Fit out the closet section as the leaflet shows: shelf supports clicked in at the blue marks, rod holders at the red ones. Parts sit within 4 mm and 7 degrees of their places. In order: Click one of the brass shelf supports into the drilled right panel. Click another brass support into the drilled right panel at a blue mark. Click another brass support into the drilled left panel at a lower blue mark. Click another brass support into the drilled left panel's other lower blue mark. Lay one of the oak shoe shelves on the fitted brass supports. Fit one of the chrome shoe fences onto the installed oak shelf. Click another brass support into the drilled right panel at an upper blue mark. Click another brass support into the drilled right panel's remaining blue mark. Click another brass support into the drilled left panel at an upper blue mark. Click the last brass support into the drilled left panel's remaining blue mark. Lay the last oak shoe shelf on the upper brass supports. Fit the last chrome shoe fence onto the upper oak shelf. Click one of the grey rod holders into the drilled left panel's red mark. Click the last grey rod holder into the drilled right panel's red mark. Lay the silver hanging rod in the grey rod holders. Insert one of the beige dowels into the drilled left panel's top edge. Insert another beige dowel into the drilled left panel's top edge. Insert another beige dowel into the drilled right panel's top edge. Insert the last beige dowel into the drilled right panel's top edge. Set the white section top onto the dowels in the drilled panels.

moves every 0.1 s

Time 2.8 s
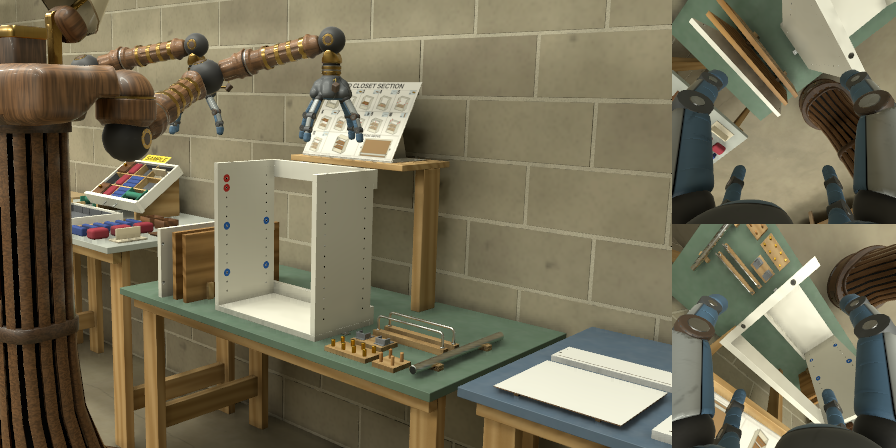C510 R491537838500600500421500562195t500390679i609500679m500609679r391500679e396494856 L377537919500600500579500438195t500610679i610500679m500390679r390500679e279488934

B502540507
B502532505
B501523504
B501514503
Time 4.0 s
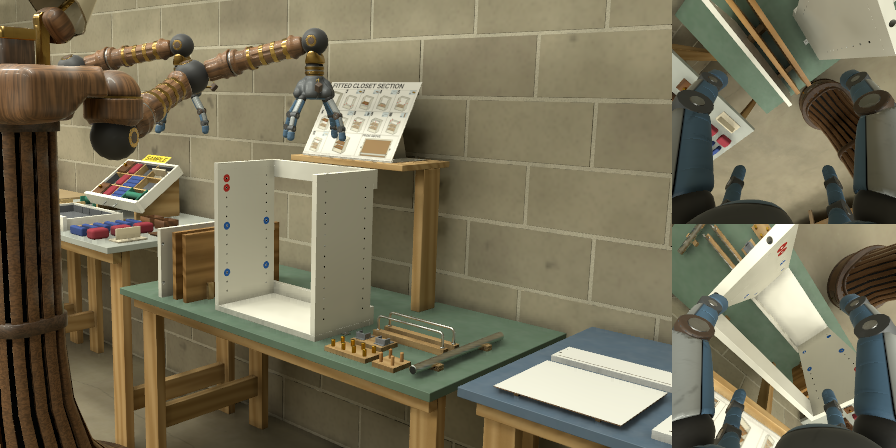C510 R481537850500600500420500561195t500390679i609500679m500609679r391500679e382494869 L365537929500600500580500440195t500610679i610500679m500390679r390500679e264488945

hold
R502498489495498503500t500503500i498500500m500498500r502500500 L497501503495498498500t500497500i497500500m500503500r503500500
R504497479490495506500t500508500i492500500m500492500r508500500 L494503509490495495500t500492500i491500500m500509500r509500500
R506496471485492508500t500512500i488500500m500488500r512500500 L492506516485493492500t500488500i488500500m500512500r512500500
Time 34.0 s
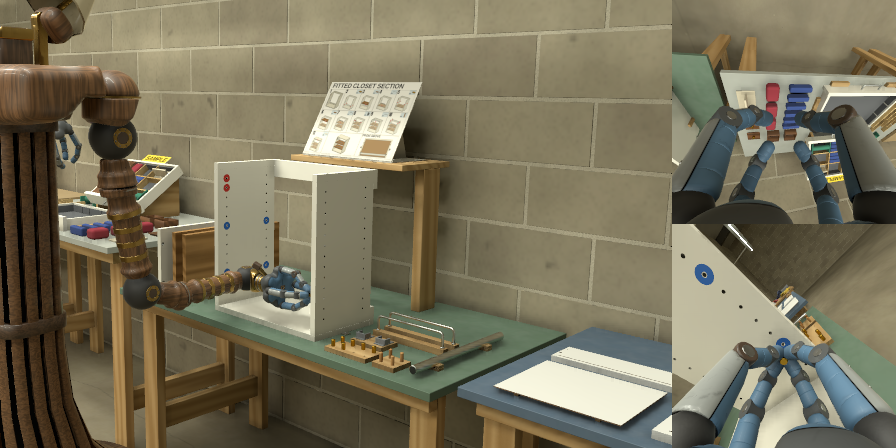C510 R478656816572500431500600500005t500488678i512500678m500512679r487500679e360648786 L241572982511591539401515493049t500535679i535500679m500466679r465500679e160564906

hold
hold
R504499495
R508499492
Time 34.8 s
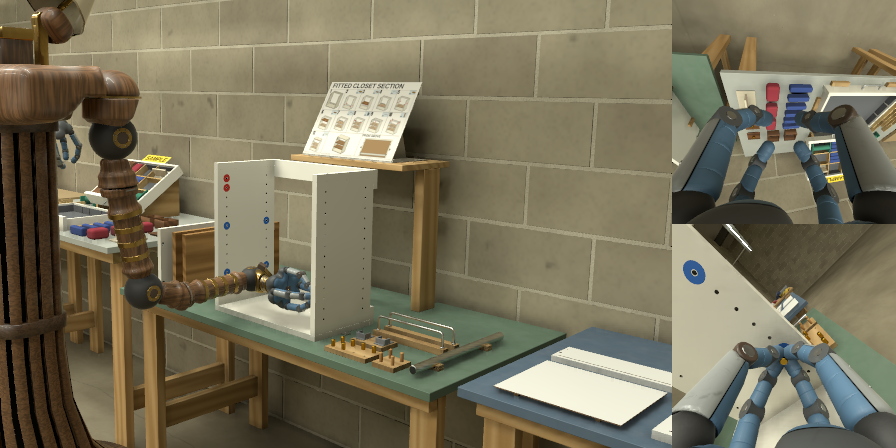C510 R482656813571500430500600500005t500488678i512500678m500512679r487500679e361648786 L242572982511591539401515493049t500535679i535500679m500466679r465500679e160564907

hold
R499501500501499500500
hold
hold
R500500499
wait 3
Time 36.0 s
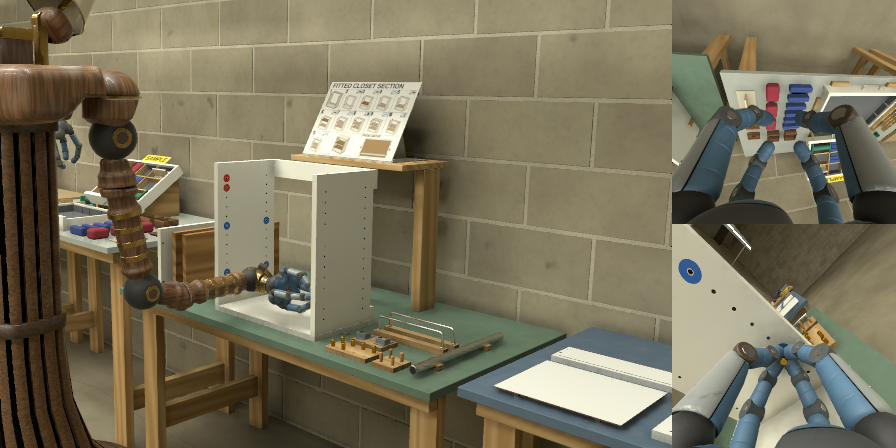C510 R482656812572500431500600501005t500488678i512500678m501512679r487500679e361648785 L242572982511591539401515493049t500535679i535500679m500466679r465500679e160564907

R505500494t499517489i475501483m498474483r527499482
R505500494t499516490i476501484m498475484r525498483
R504500495t499516490
R504500495t499517489i475501483m498474483r527499482
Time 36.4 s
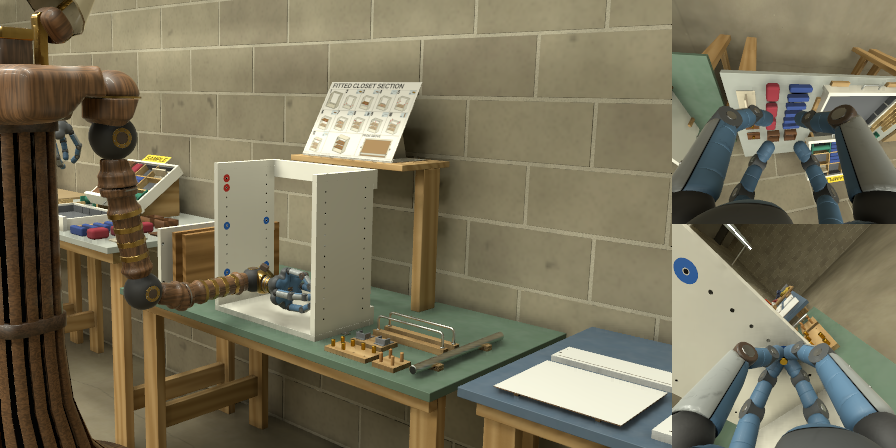C510 R484656811572500431500600501005t500487678i512500678m500512679r487500679e361648785 L242573982511591539401515493049t500535679i535500679m500466679r465500679e160564907

R506500493t499519488i472501480m498471480r530499479
R507500492t499521486i469500477m498468477r533499476
R508501491t499522485i467500476m498467476r534499475
R510501490t500523485m499466475r534500475
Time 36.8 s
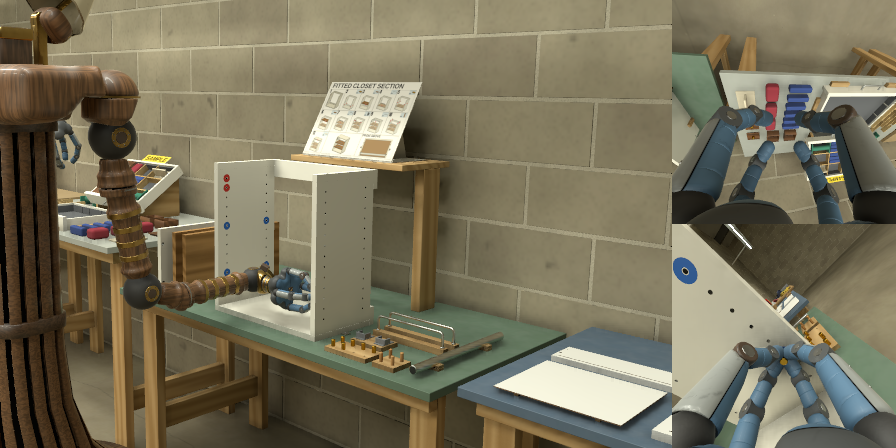C510 R484656810572500431500600501005t500488678i512499678m501512678r488500679e361648785 L241573982511591539401515493049t500535679i535500679m500466679r465500679e160564907

R501500498
hold
hold
hold
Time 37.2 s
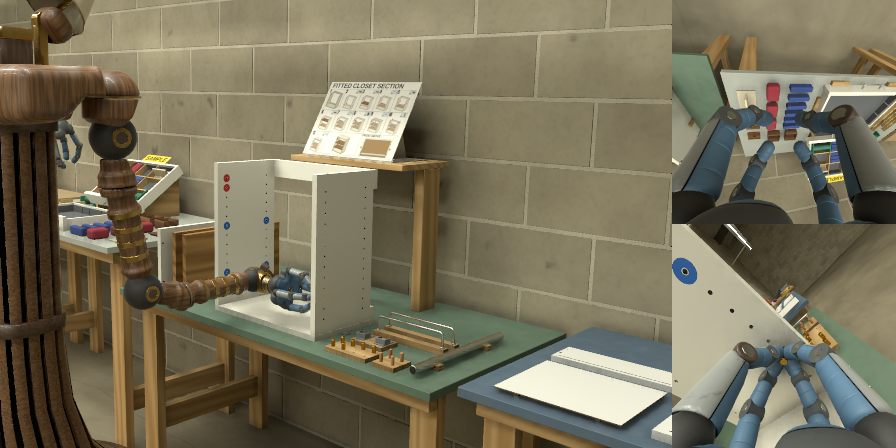C510 R484656810572500431500600501005t500488678i512499678m501512678r488500679e361648785 L242572982511591539401515493049t500535679i535500679m500466679r465500679e161564907

hold
hold
R500501498
R499501499
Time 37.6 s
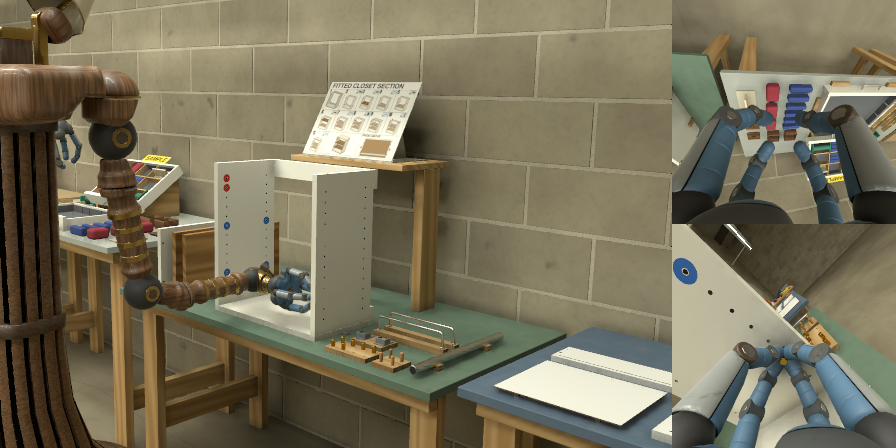C510 R484656810572500431500600501005t500487678i512499678m501512678r488500679e361648785 L242572982511591539401515493049t500535679i535500679m500466679r465500679e160564907

R498501500
hold
R498501500
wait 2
Rt500512493i483500489m500482489r519500489
R499501499t500499500i499500500m500499500r501500500
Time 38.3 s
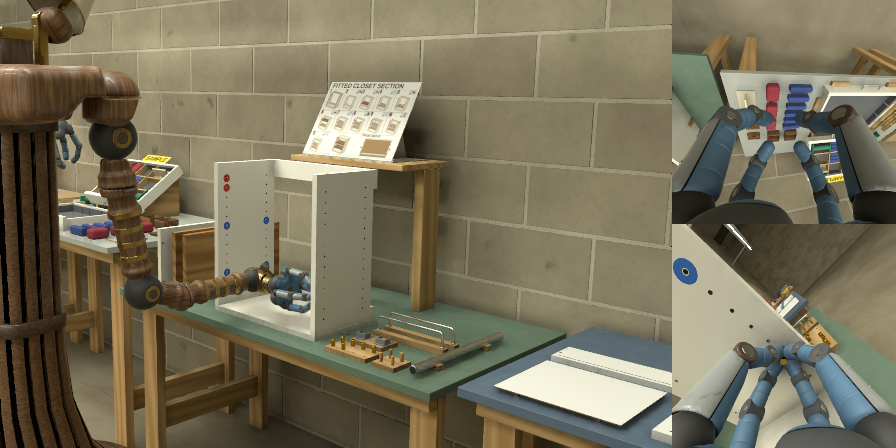C510 R484656811572500431500600501005t500487678i512499678m500512679r487500679e361648785 L242572982511591539401515493049t500535679i535500679m500466679r465500679e160564907

Ri501500500m500501500r499500500
R499500500t500499499i501500499m500501499r499500499
R496500502t500499499i501500499m500502499r499500499
R492500505t500498499i502500499m500502499r498500499
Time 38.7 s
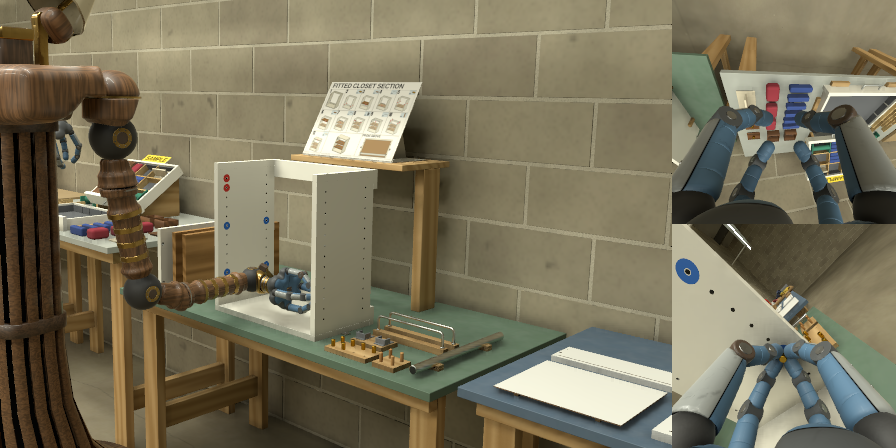C510 R483656811572500431500600501010t500484679i514499678m501514679r484499679e360648785 L242572982511591539401515493049t500535679i535500679m500466679r465500679e160564907

R483500507502499500500t500492500i509501500m500509500r491501499
R474500504504496501500t500491500r490501499
R465501493508493502500t500495500m500507501r493501500
R459502481512491503500r498500501
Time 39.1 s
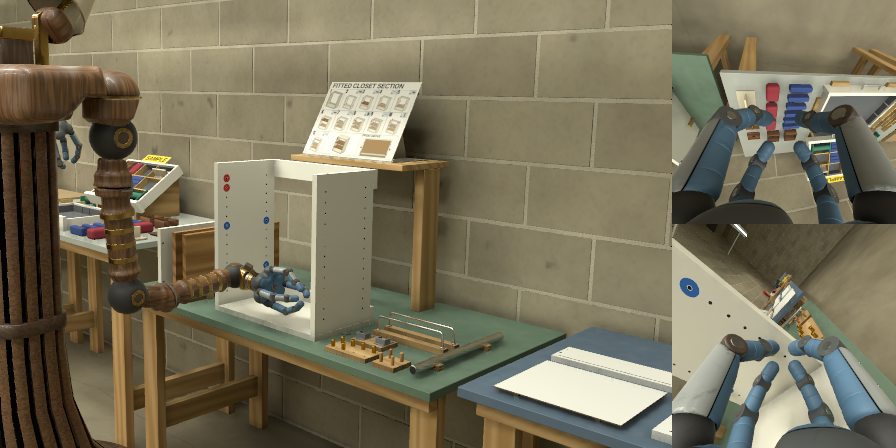C510 R470657811577509437497599510027t500476678i523500678m501523679r475500678e351649778 L242573982511591539401515493049t500535679i535500679m500466679r465500679e160564907

R460504472517492504500
R467506467522497506500
R480508466523504507500
R494509469523509508500
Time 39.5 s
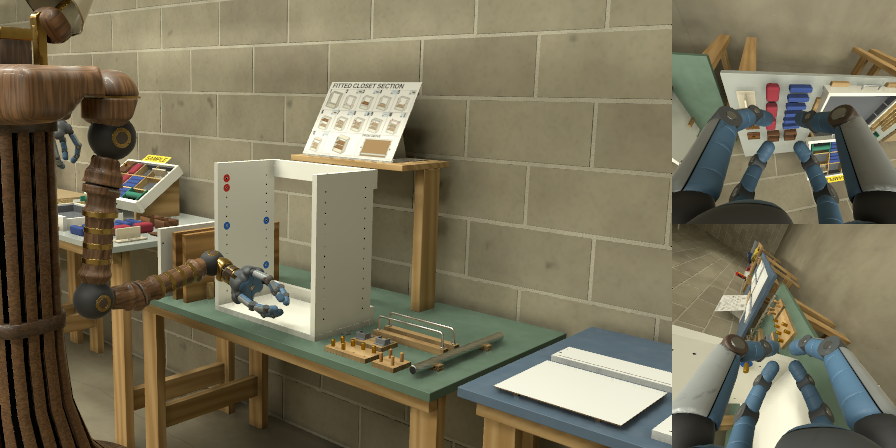C510 R457661798576535446489590542027t500476678i523500678m501523679r476500679e333648762 L241572982511591539401515493049t500535679i535500679m500466679r465500679e160564907

R505508471523512509500
R512506471523512510500
R518504471524511510500
R522503470524510510500
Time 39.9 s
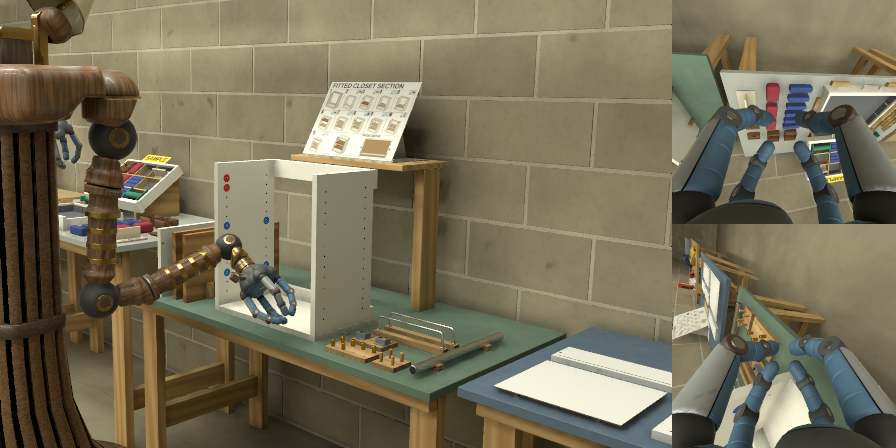C510 R463665786560564452488567574027t500476678i523500678m501523679r476500679e335649765 L242572982511591539401515493049t500535679i535500679m500466679r465500679e160564907

R526502469524510509500
R531501469524510509500
R537500471524509511500
R543500473522508512500
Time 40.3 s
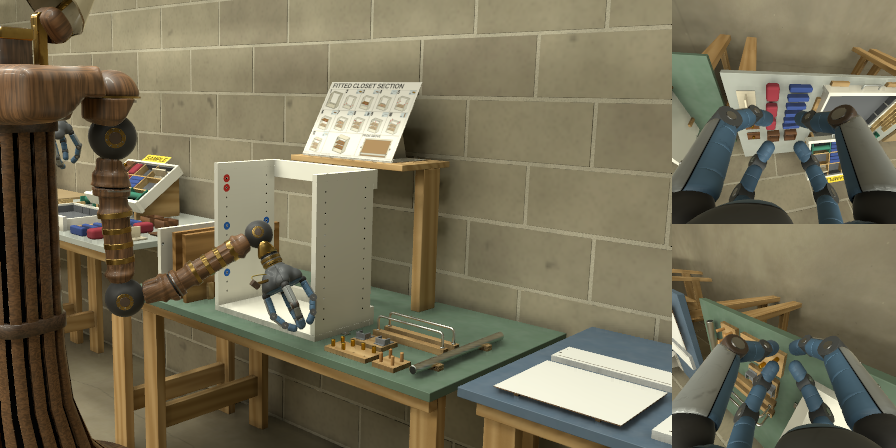C510 R477666773543586472493534594027t500476678i523500678m501523679r476500679e351649772 L242572982511591539401515493049t500535679i535500679m500466679r465500679e160564907

R547499477519507512500
R548498483515506512500
R548497488512505512500
R547497492509503511500e569475504
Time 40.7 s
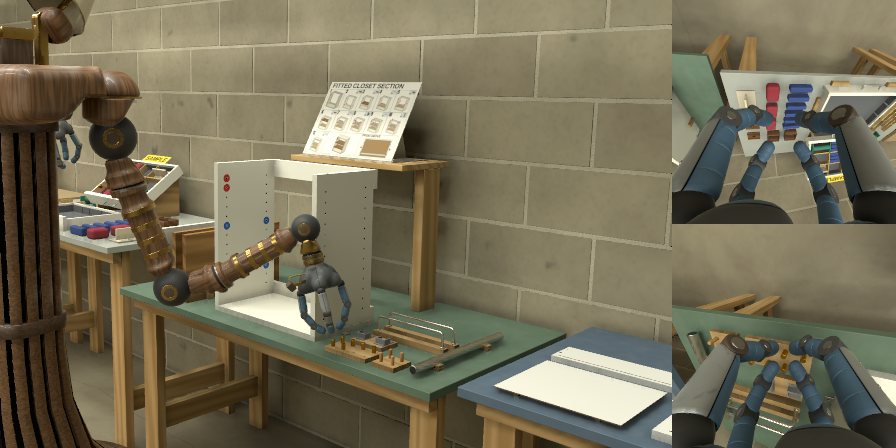C510 R498666767524597490497511599027t500476678i523500678m501523679r476500679e383643779 L242572982511591539401515493049t500535679i535500679m500466679r465500679e160564907

R547497494506502511500e566471500
R547498494505502511500
R546498496505501510500
R543499497504501509500
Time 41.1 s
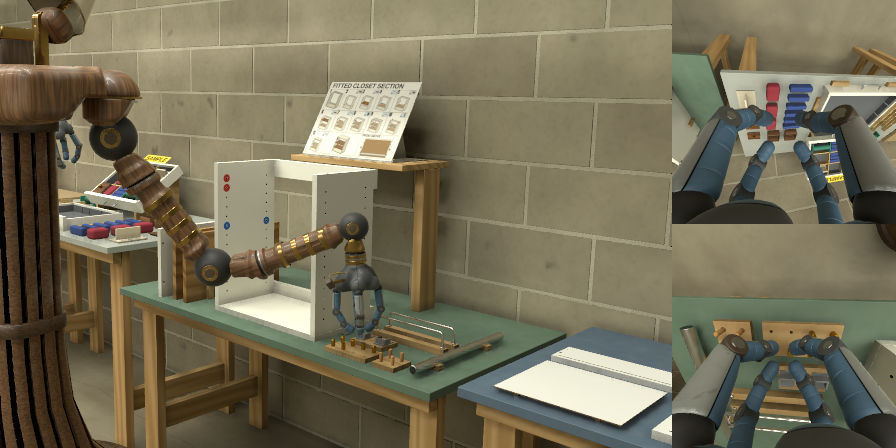C510 R518666765506600498498503600027t500476678i523500678m501523679r476500679e412628778 L242572982511591539401515493049t500535679i535500679m500466679r465500679e160564906

R533503498503501507500
R520509499502501504500
R509509499
R502504500
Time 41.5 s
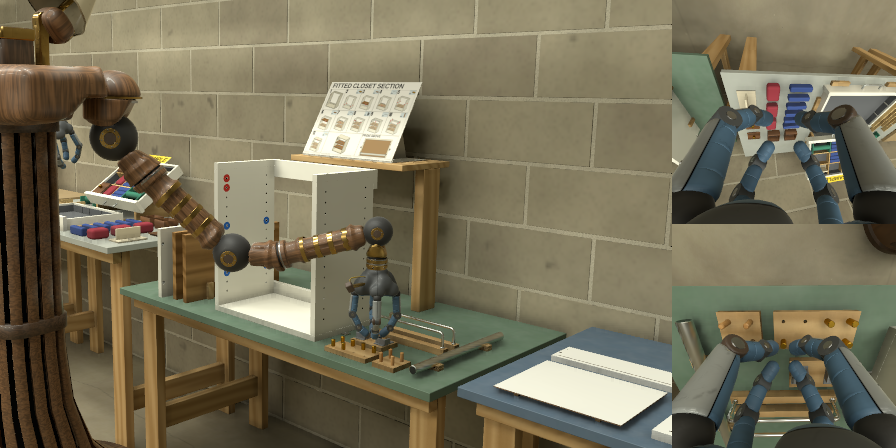C510 R526669765499600500499500600027t500476678i523500678m501523679r476500679e425617777 L242572982511591539401515493049t500535679i535500679m500466679r465500679e160564906

R499501500
hold
hold
hold
hold
